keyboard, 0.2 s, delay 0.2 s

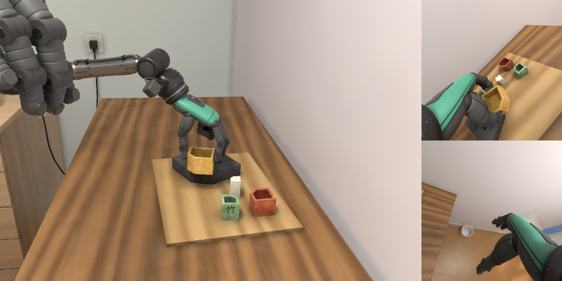R -156 71 263, 0 100 0, 95 0 -30, 96, tips 15 -12 123, 21 106 124, 4 106 125, -13 107 122, -28 104 102. L -10 359 751, 1 100 -2, -100 1 9, 52, tips 15 -11 124, 24 -78 125, 7 -78 125, -10 -43 56, -22 -41 51. Base. Camera 1252, 1 40 92, 100 -3 0

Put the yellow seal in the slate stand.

L> d5 r1 w23 q13 x15
